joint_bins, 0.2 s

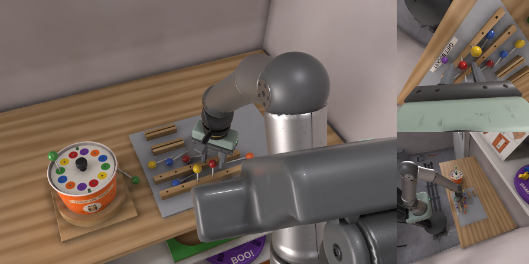R joints 5 22 0 119 0 39 40, 472 -36 97, 0 0 -100, 71 71 0, 40. Torso joints 527. Camera -118 286 944, 61 -28 -74, -39 -92 3

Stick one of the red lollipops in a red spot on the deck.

128 130 128 129 128 125 128 0 128
